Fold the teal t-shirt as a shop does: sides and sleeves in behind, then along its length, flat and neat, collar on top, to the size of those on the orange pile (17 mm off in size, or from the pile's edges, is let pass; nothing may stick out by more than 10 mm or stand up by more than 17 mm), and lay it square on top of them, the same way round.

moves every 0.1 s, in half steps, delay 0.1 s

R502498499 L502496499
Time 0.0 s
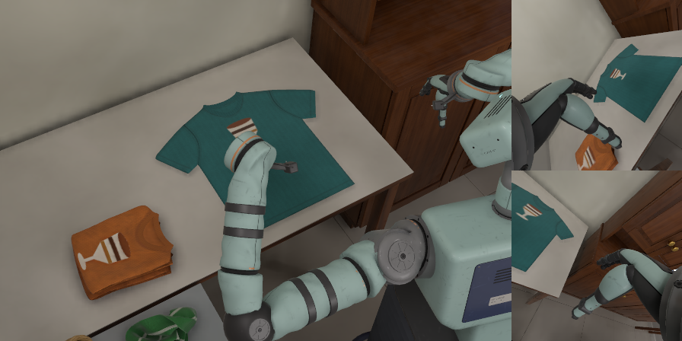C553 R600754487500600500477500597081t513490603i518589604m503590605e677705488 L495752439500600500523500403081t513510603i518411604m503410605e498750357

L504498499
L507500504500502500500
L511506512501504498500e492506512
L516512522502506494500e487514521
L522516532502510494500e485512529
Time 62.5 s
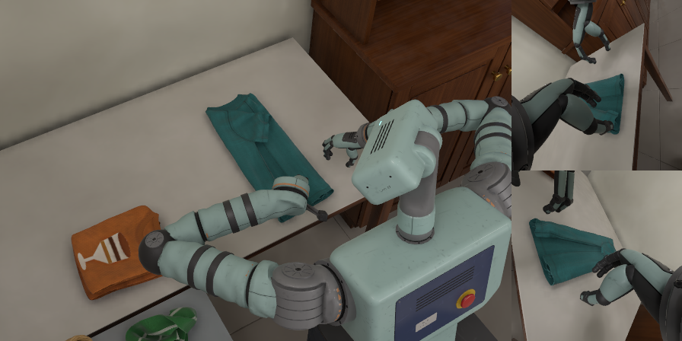C553 R551809487496600507414493550040t513513604i518566605m503566605e642778501 L524808458498600507485506401041t513487605i518434605m504434605e453776404

R479520460503512503500 L486524506506474502500e511534499
R480520463503512503500 L488522507506476502500
R481518467503512505500 L488520507506476502500
R484516470503510505500 L490520505505480504500t500501500m500499500
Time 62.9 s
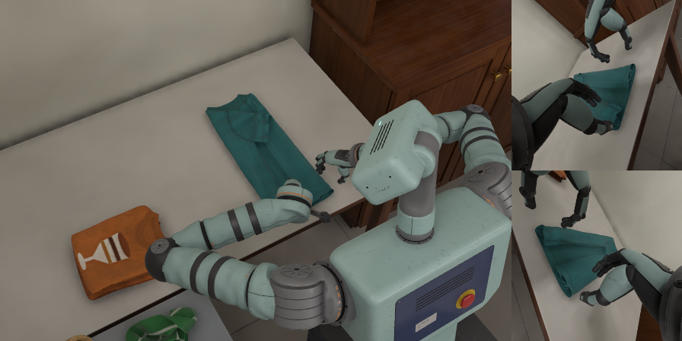C553 R547814480494599510419489557042t513512604i518566605m503566605e632786501 L521813460495599510503510401041t513487605i518434605m504434605e455782404

R487514475503508503500 L493516504503484503500
R490512478502506501500 L495512503504486501500
R494508484502504501500 L497508503504490501500
R497502491 L498504501502494501500
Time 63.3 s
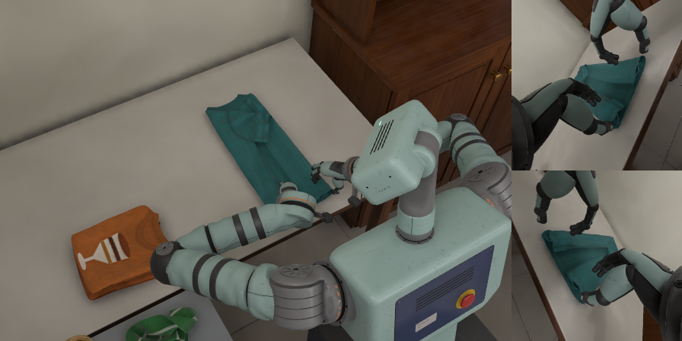C553 R545816476493599512421487560042t513512604i518566605m503566605e626791499 L520816461493599512512513402042t513488605i518434605m504433605e457786405

R500500494500502500500
hold
R501498498
hold
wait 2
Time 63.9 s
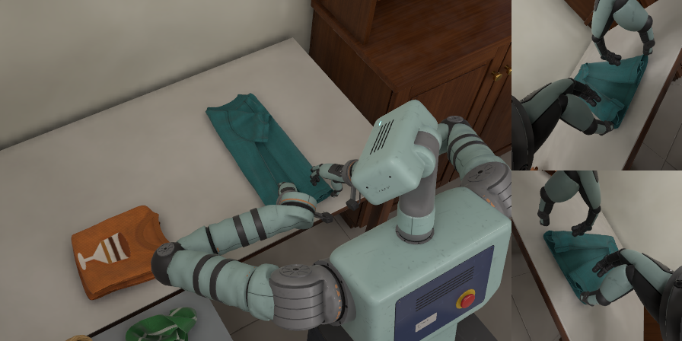C553 R544817476494599512422488561042t513512604i518566605m503566605e625792498 L520817461493599512513513402042t513488605i518434605m504433605e457786404

R502496499 L502498499
hold
R502498499 L502496499
hold
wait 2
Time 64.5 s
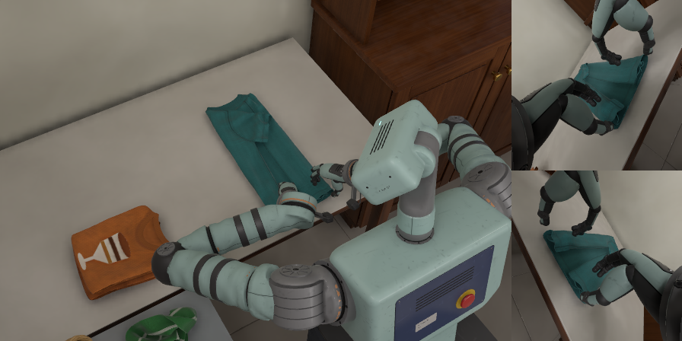C553 R545817476494599512422488561042t513512604i518566605m503566605e625792498 L520817461493599512513513402042t513488605i518434605m504433605e457786405

R501500498 L501502498
R502506501 L501508498
R502514501498500499500 L499514498498498499500
R502520501 L499520496496500499500
R503522503496500499500 L499522496496500499500
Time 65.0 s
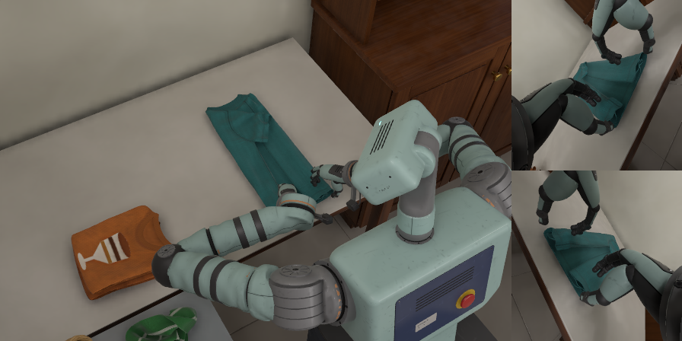C553 R545820476494599511422488561042t513512604i518566605m503566605e627793498 L519819461494599511514512402042t513488605i518434605m504433605e457788403

R503524503 L499524498497500497500
R503524503499500498500 L499524498
R504522501497500497500 L497522495498500499500
R504516501 L499516496498500499500
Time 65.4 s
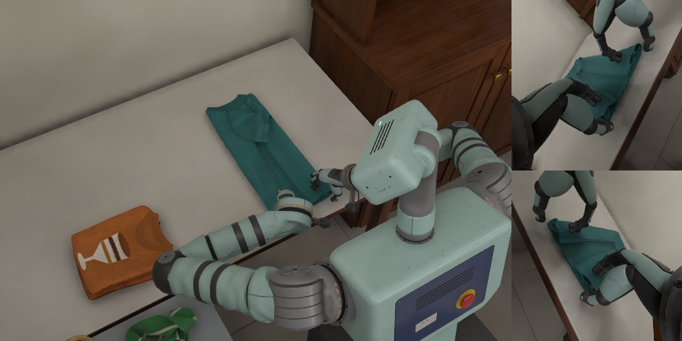C553 R545825477496600509422491561042t513512604i518566605m503566605e630795496 L519825461495599509513509401042t513488605i518434605m504433605e457791400

R502508501 L501508498498500499500
R502502499 L501502498
R501500498t500501500 Lt500499500
Rt500505500i500497500m500498500 L500500500t500495499i500503500m500502499
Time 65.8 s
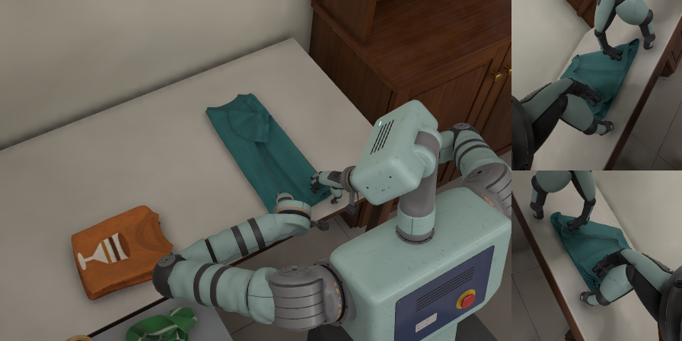C553 R546827477496600508422492561042t513512604i518566605m503567605e630796496 L519827460495600507513508401042t513488605i518434605m504433605e457791400

R498498499t501510499i500494500m500497500 L499500502t501490499i500506500m500504500
R498500501t501515498i500491499m500495499 L499500504t501485498i500510499m500505499
R498500501i500492499m500495499 Lt501489498i500508499m500505499
R498498501t501511497i500491498m500494499 L502500501t500489498i500509499m500506499
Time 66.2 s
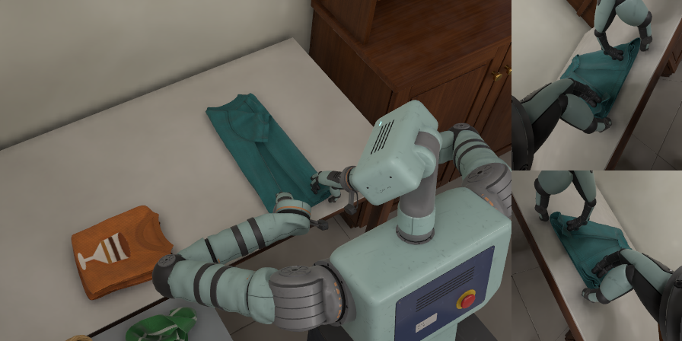C553 R545828478496600508422492561026t513523603i518560605m503563604e630796496 L518827461495600508513508401026t514477603i518439605m504438605e457791400

Rt499495501i500500501m500500501 L502500501t500491498i500509499m500506500
R500498500t499494502i500502501 L502500501t500492498
R498498499t500501501i500498500m500500501 L500500500t500494498i500508498m500505499
R498498501t501511497i499493498m500497499 L499500502t500496499
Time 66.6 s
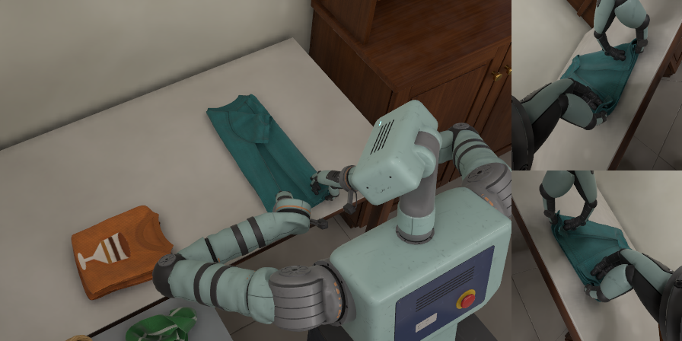C553 R545828478496600508422492561023t513523604i518557605m503560605e630796496 L518827462495600508513508401009t514467601i518447604m504444604e458791400

R498500501t501511497m500496499 Lm500503500
R498500501t499496501i500500501m500497501 L501500502t500497499i500505499m500502500
R498498501t499494503i501501502 Lt500496499m500502500
Rm500498501 L502500501i499505499m500502500
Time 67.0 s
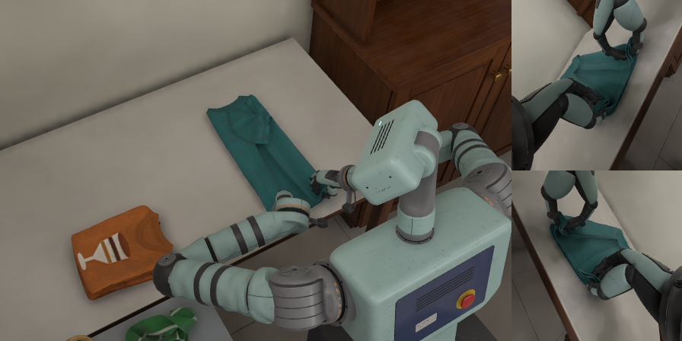C553 R544828479496600508422492562013t513529603i517553604m503556604e629796496 L518828463495600508513508401003t514465601i518450603m504448603e458791401

R498500501t500499500i500501500m500501500 L499500502t500495499m500502500
R498500501t501509498i500496499m500497500 L499500502i500505499m500502500
R498500501t501515495i499492497m500496499 L501500502t501494498i500506499m500502500
Rt501515495i499492497m500495499 L501500502m500503500
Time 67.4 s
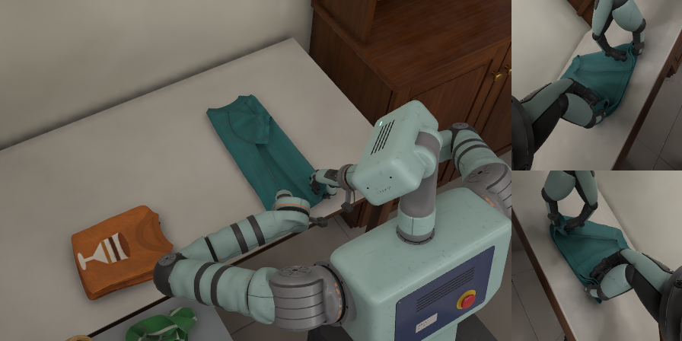C553 R544828479496600508422492562010t513530603i518550604m503554604e629795496 L518827463495600508513508401002t513465601i517451603m504450604e458791401

R498500499 L501500502t501493498
Li500506498
Ri500494499 L500502500t501492497m500502499
Lt501491497i500507498m500503499
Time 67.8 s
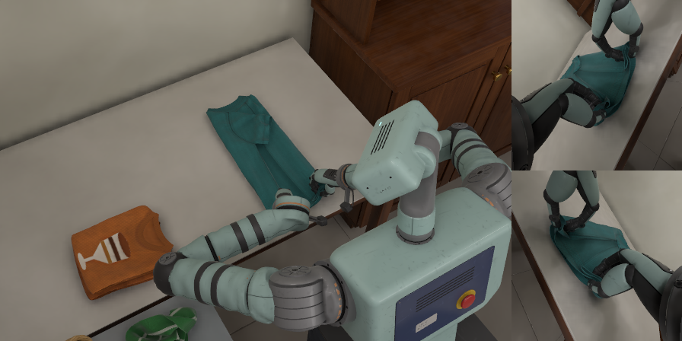C553 R543828479496600508422492562002t513535602i517548604m503551604e629796496 L518827464495600508513508401001t514465602i518453604m504452604e458791401

R500500500i500493498m500498500
Rt501508497m500497500
Rt501509497i500493498 Lm500503499
Lt501490496
hold
Rt501510496i500492497m500497499
hold
hold
L502502499i499507497
R501500498
Li499507498
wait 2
Lt502489496
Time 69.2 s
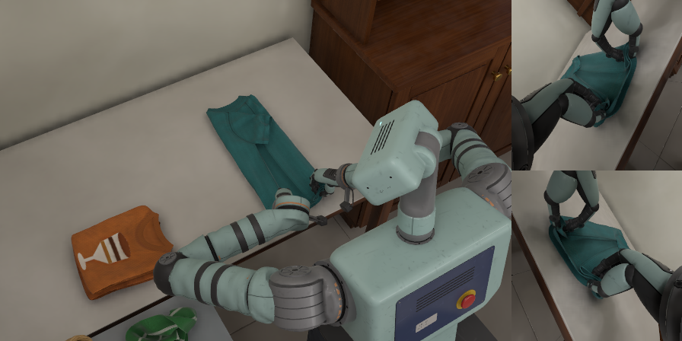C553 R543828479496600508422492562001t514535602i518548604m503549604e629795496 L518827464495600508513508401000t513466603i517454604m503453604e458791401

L501502498
Lm500503499
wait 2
R500494500496500499500 L501496498496500499500i500507497
R500488500495500496500 L501490498495500496500
R499478502493500496500 L500478500493500496500
R499466502489500495500 L499466502489500495500
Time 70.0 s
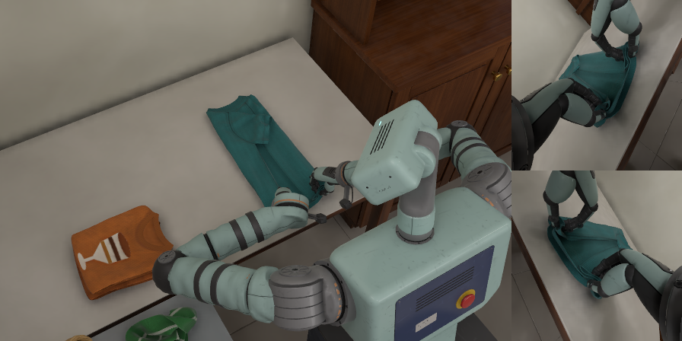C553 R543825480498600503422497562001t514535602i518547604m503549604e628793497 L518824464498600503514503401000t513465603i518453604m503454604e457789402

R499456502486500492500 L498458501486500492500
R499452502484500491500 L497452503484500491500
R499448502484500491500 L497446503484500491500
R499444504484500491500 L497444503484500491500
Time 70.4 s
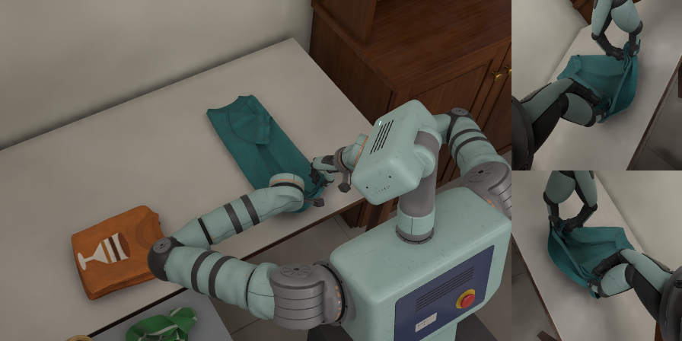C553 R543816480504600493422508562001t514535602i518547604m503549604e625784502 L517816465504600493514492401000t513465603i518454604m503454604e455779406

R499444504484500491500 L498444501484500491500
R499444502484498491500 L499444502484500491500
R500446500488498492500 L499444502488500492500
R502448501490500493500 L500448500490500493500
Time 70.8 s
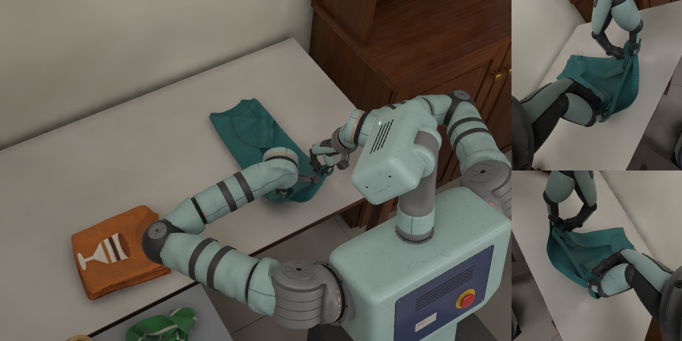C553 R543804481511598482422520560001t514535602i518547604m503549604e622773505 L517804465511598482513480403000t513465603i518454604m503454603e454768409

R500450500491500495500 L500452500491500495500
R501450498493500496500 L500452500492500498500
R500448500495500496500 L501448498495500496500
R500446500495500496500 L501444498495500496500
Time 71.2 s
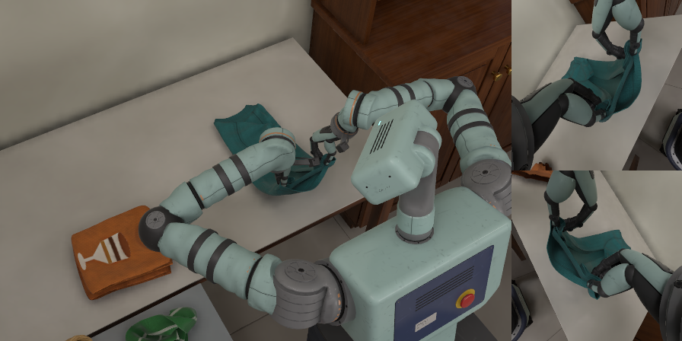C553 R543792481514596476423526558001t514535602i518547604m503549604e621763507 L517792465514596475512474404000t513465603i518454604m503454603e454759410

R501444498495500496500e491466502 L502442501495500496500
R501444498495500496500 L502442501495500496500
R501444498494500498500 L501444498494500498500
R502444499494500498500 L501444498494500498500
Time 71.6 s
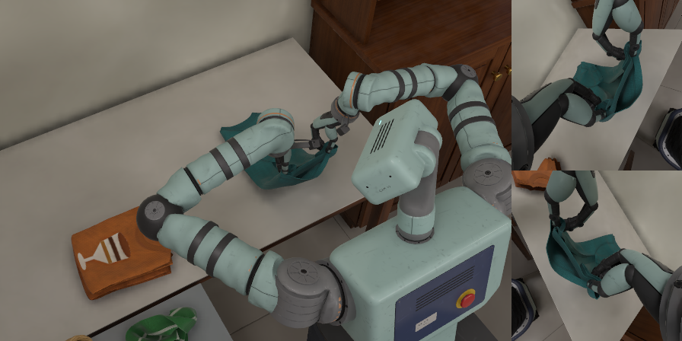C553 R543781481516595472424530557001t514535602i518547604m503549604e620754507 L517781465516595472511470405000t513465603i518454604m503454603e454749411

R502444501497500497500 L500446500497500497500
R500448500497500497500 L500448500497500497500e505474504
R501452498496500499500 L501452498496500499500e507478506
R501456498496500499500 L501456498496500499500
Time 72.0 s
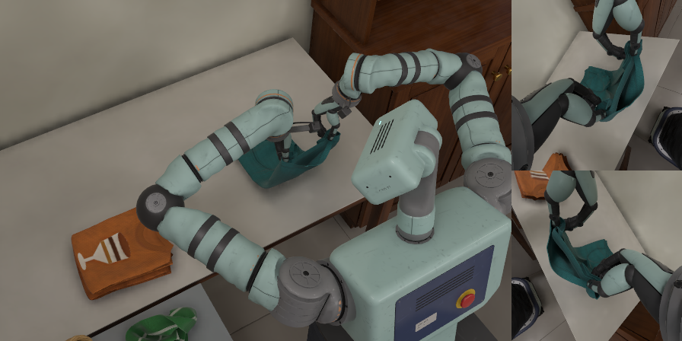C553 R543770481518593469424533556001t514535602i518547604m503549604e619745507 L517770465518593469511467406000t513465603i518454604m503454603e456742412

R501462498 L501462498
R501470498498500499500 L502470499498500499500
R501478498 L502478499
R502486499 L501486498
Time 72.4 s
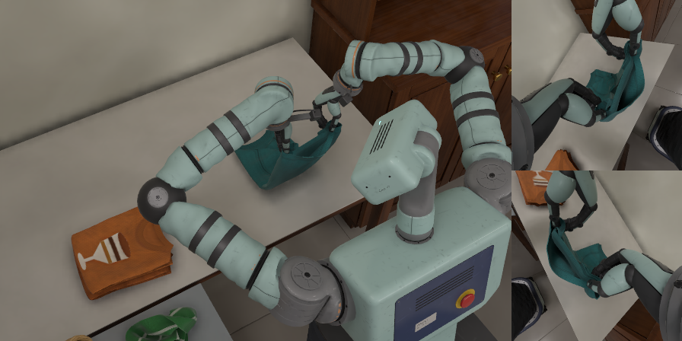C553 R542764481518593467424534556001t514535602i518547604m503549604e618740506 L517764465518593467510465407000t513465603i518454604m503454603e457737412

R502492499 L501492498
hold
hold
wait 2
R500504500499500498500 L500504500
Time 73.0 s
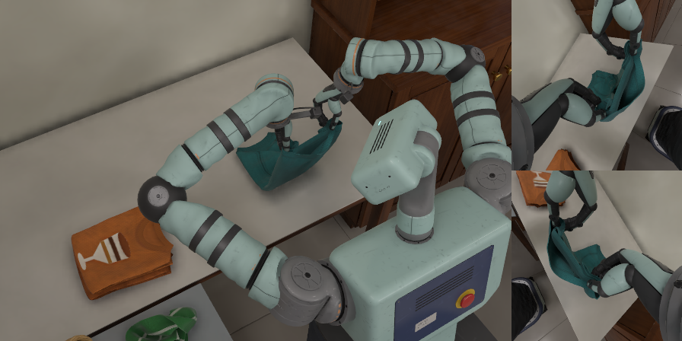C553 R543763481518593468424534556001t514535602i518547604m503549604e618740506 L517763465518593467510465407000t513465603i518454604m503454603e457737412

R499514502e493522504 L499514502499500498500
R499526504498500499500 L499526504497500497500
R496534505496500499500 L498534506496500499500
R498540508497500497500 L498540506496500499500
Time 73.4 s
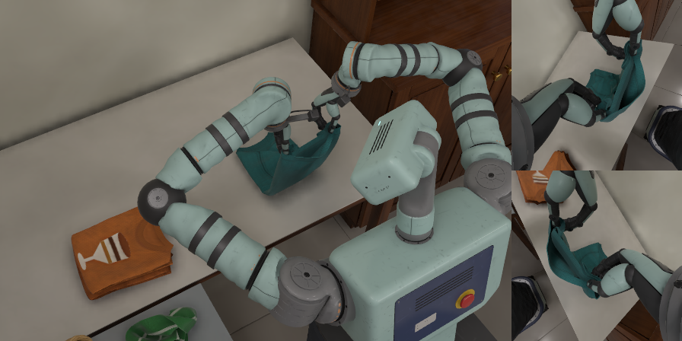C553 R542770482520592465425537555001t514535602i518547604m503549604e618745507 L516770467520592465510463408000t513465603i518454604m503454603e456741413

R498544508497500497500 L498544506497500497500
R498542506496500499500 L496542505497500497500e498544506
R496538505496500499500 L497538503496500499500
R499528504 L499528502
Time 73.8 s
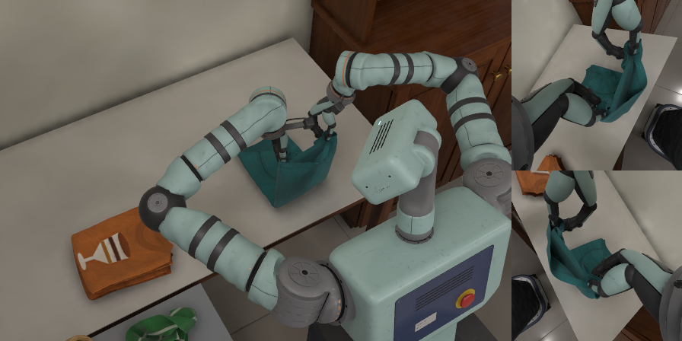C553 R541778484522590463426540554001t514535602i518547604m503549604e618752507 L516778468521590463509460409000t513465603i518454604m503454603e456748413

R499518502498500499500 L501518502498500499500
R500506500
L501500498
hold
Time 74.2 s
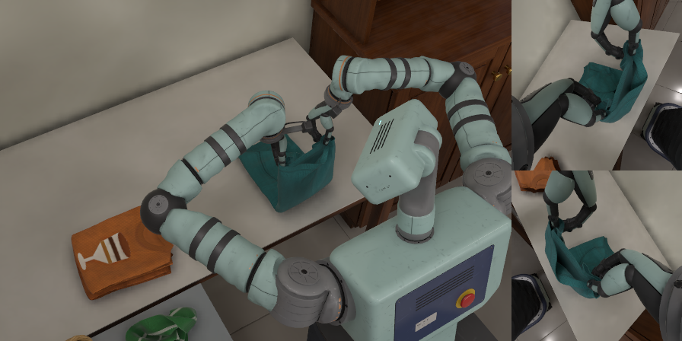C553 R541781484522590462426541553001t514535602i518547604m503549604e618754507 L516781468522590462509459409000t513465603i518454604m503454603e456750414

hold
hold
B504500500
B515500500
R499500502 B529500500
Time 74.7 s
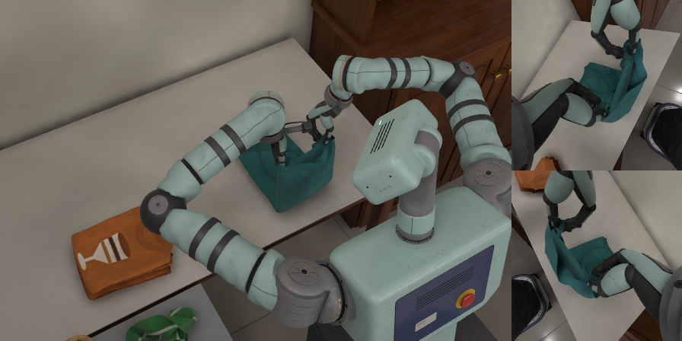C553 R540780487521590463426540554001t514535602i518547604m503549604e617754510 L514780471521590462509460409000t513465603i518454604m503454603e454750416

B538500500
B541500500
B535500500
B523500500
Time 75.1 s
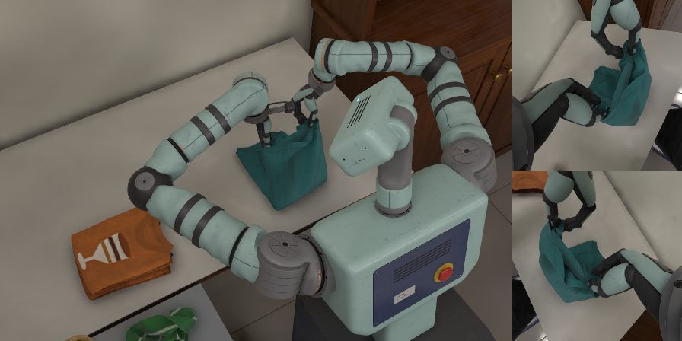C553 R530782503522589461426541553001t514535602i518547604m503549604e608754524 L505782487522589461509458410000t513465603i518454604m503454603e446750430

hold
hold
hold
hold
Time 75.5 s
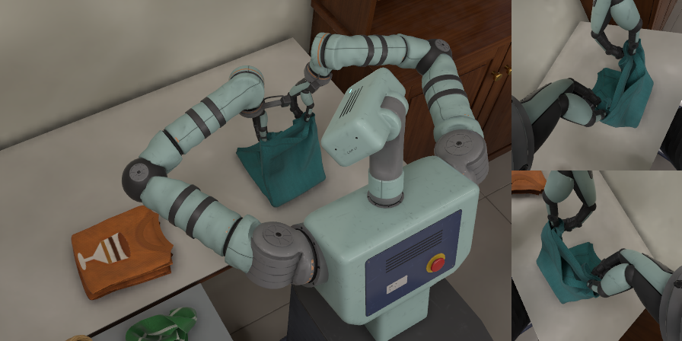C553 R531780502521590463426540553001t514535602i518547604m503549604e608753526 L506780485521590462509460409000t513465603i518454604m503454603e445750432

hold
hold
hold
hold
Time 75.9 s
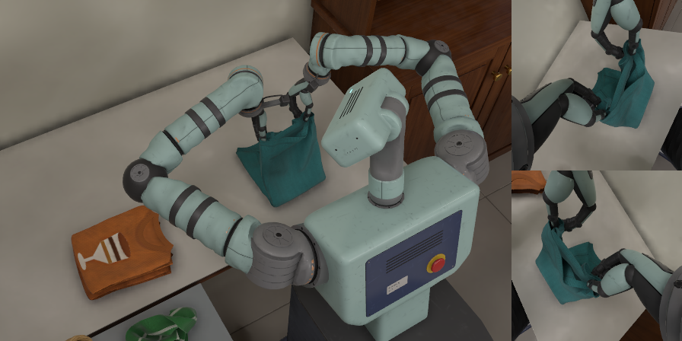C553 R530781503522590462426541553001t514535602i518547604m503549604e607754526 L505781487522590462509459409000t513465603i518454604m503454603e445750432

hold
hold
hold
hold
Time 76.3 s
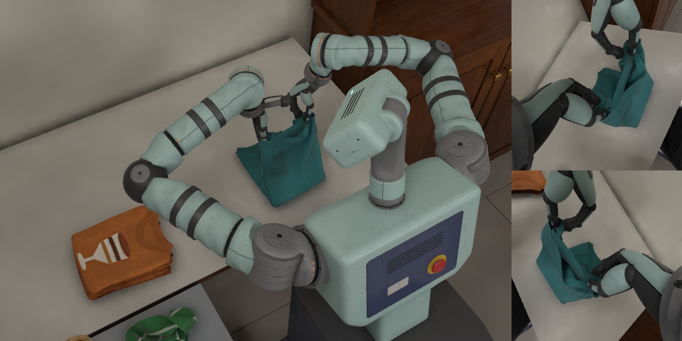C553 R530781503522590462426541553001t514535602i518547604m503549604e607754526 L505781487522590462509459409000t513465603i518454604m503454603e445750432

hold
hold
R499500502 L499500502
R496504507498500499500 L496504507498500499500
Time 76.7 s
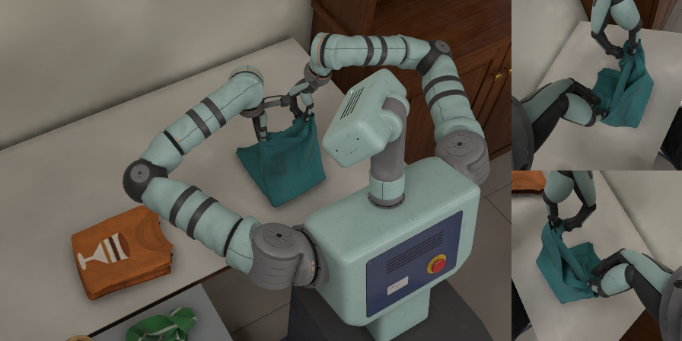C553 R530781503522590462426540553001t514535602i518547604m503549604e607754526 L505781487521590462509459409000t513465603i518454604m503454603e445750432

R492512514497500497500 L491512516497500497500
R489518522495500496500 L487518523495500496500
R486522527495500496500 L486522527495500496500
R485524529495500496500 L485524529495500496500
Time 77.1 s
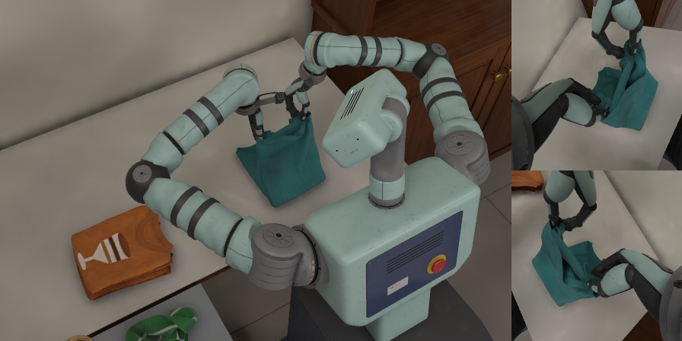C553 R528786508524588459427544552001t514535602i518547604m503549604e605757526 L502786492524588458508455411000t513465603i518454604m503454603e446754434

R486526527495500496500 L483526528495500496500
R486526527494502498500 L485528529495500496500
R486528525494502498500 L486528527494500498500
R489528524495500496500 L487528523494500498500
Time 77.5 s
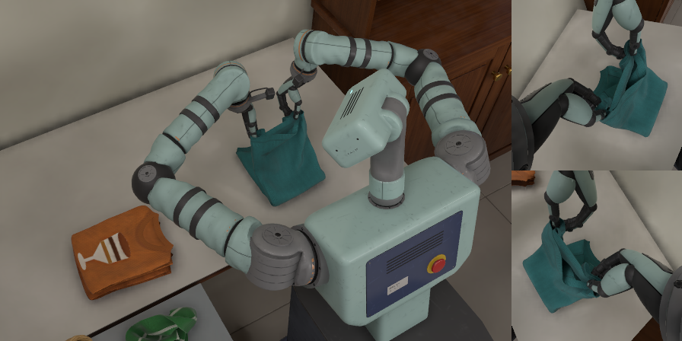C553 R524793515527584454428550549001t514535602i518547604m503549604e602762525 L498793499526584453506450414000t513465603i518454604m503454603e448759437

R489530524495500496500 L487530521497498497500
R489534524497500497500e479532494 L489534524497498497500
R489538522497500497500 L489536524496500499500
R489538522496500499500 L489538522496500499500
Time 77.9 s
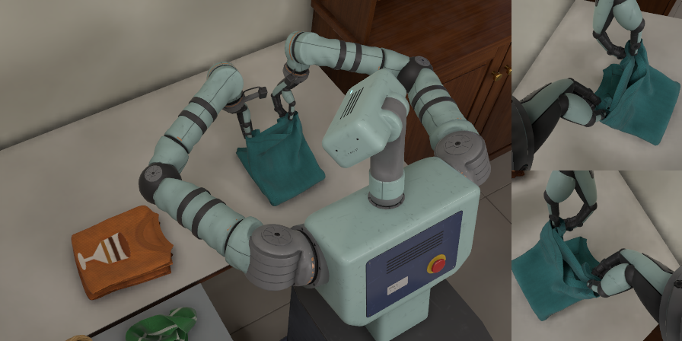C553 R522800520529582451430553547001t514535602i518547604m503549604e598768524 L496800504528582451506447415000t513465603i518454604m503454603e451764440

R490536520496500499500 L490538518497500497500
R491536516496500499500 L491536516497500497500
R495532511497500497500 L495534511496500499500
R496530507 L496530507496500499500e518528510
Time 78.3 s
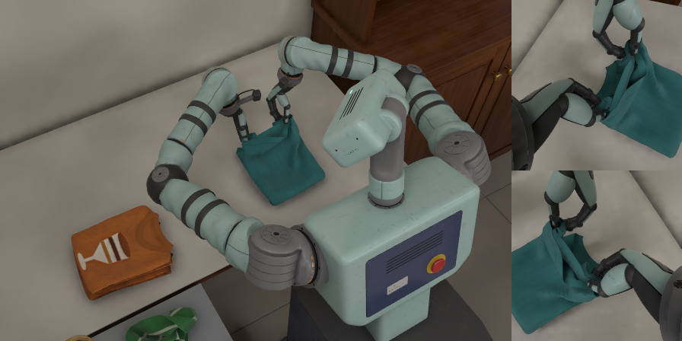C553 R519809524530580448431556545001t514535602i518547604m503549604e595772522 L494809508530580448505444417000t513465603i518454604m503454603e454769443

R498530506498500499500 L498530506
R499530504496500499500 L499530504499500498500
R499530504 L499528504497500497500
R499530504498500499500 L497528503
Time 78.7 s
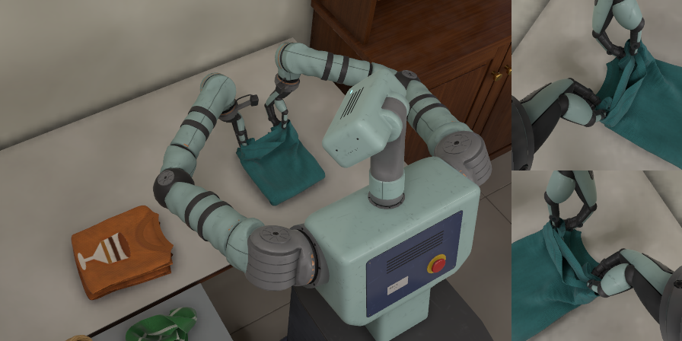C553 R519816526531578446431558544001t514535602i518547604m503549604e593776521 L493816510531578446503442419000t513465603i518454604m503454603e457774444

R499526502496500499500 L499526502498500499500
R499520502 L500520500
R500514500 L500514500
R501506498501500498500 L500508500500500500500
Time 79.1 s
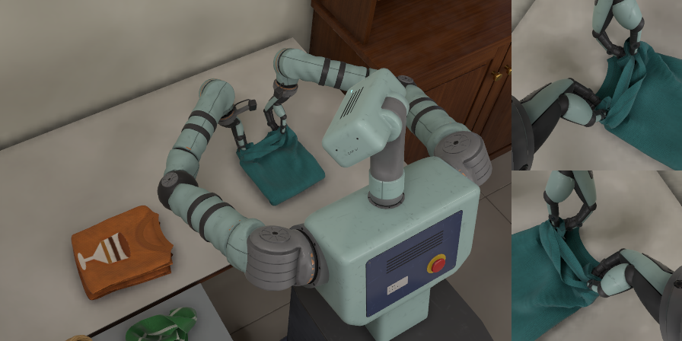C553 R518822526532577445432559543001t514535602i518547604m503549604e592779520 L493821510532577445503441419000t513465603i518454604m503454603e458777444

R501502498 L501502498
hold
hold
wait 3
R500496500498500499500 L501496498498500499500
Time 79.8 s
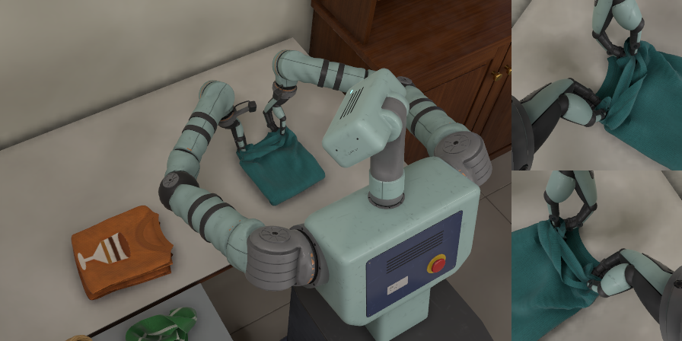C553 R518822526532577445432560543001t514535602i518547604m503549604e591779519 L492822510532577445503441419000t513465603i518454604m503454603e459777444

R500496500496500499500 L500496500496500499500
R500494500494500498500 L499496502495500496500
R499494502495500496500 L499496502495500496500
R497494503495500496500 L499494504495500496500
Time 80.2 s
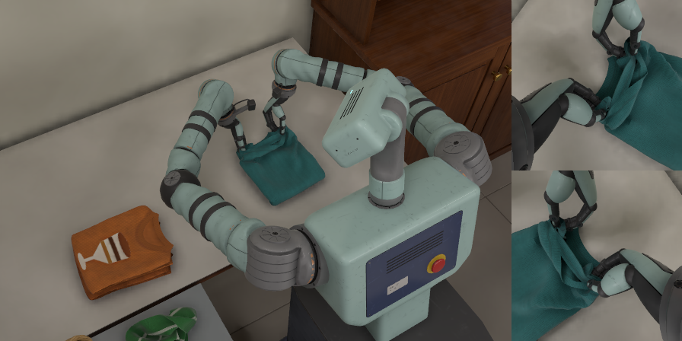C553 R518822527533574442433562541001t514535602i518547604m503549604e589778519 L492822511533574442502438421000t513465603i518454604m503454603e460776446

R497494503495500496500 L497494503493500496500
R499494504495500496500 L498494501
R499494502496500499500 L499494502496500499500
R500494500 L499494502
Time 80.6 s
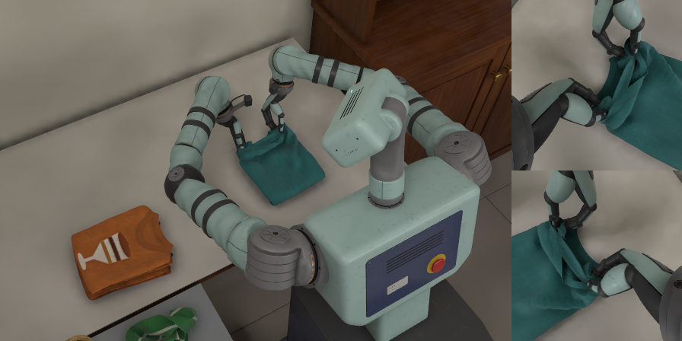C553 R517821528535571439435565538001t514535602i518547604m503549604e586777518 L491821512535571439500435424000t513465603i518454604m503454603e462775448

R500494500
Rt500507498i499495498m500499500 L500494500502500501500t501493498i499505499m500500501
R500494500502500501500t499497501i500501500m500502501 L500494500504500501500t500502500i500499500m500496501
R500494500504500501500t499491502i500506501m500505502 L500494500t500509502i500494501m500492502
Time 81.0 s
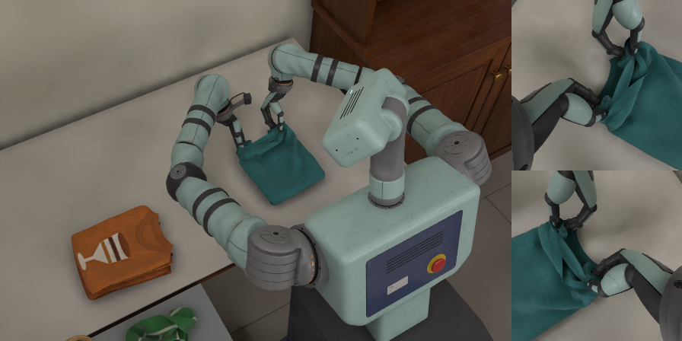C553 R517821528535571439435565538001t514535603i517548604m503549604e586776518 L491821513535571439500435424000t513465603i518453604m503454604e462775448

R502494501t499491502m500504501 L501494498501500502500t500508502i500495501m500495502
R502494501502500501500t499489501i500507501m500506501 L500494500503500503500t500511501i500491501m500493501
R500494500503500503500t500496500i500502500m500502500 L499494502t500504500i500497500m500498500
R497494503503500503500t500495500i500504500m500504500 L497492503504500501500t500506500i500495500m500495500
